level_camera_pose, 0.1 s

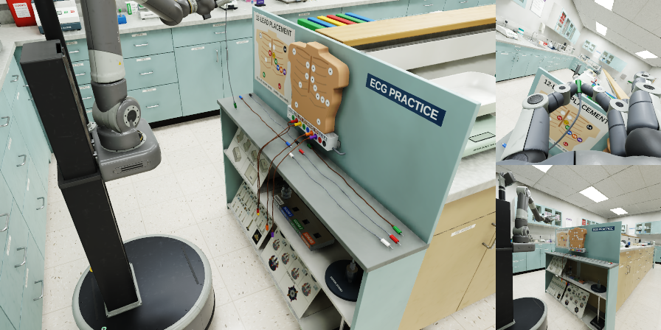R -87 262 1637, 75 -8 66, 56 -45 -70, 4, tips 0 -14 175, 30 105 172, 0 14 177, -30 99 175. Base. Camera 1580, -1 56 83, 100 2 0
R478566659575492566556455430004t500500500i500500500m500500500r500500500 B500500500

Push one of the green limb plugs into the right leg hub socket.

R472566648580489559546449427000t500525486i500502499m500459475
